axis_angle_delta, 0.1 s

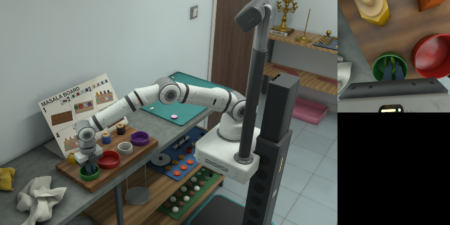R 409 635 37, 0 0 -100, -20 -98 0, 7. Base. Camera -558 1335 1043, 52 -68 -52, -79 -61 1

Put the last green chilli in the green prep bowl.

position: 0.0 0.0 -0.2; gripper: 0.8
base: 0.0 0.0 0.0
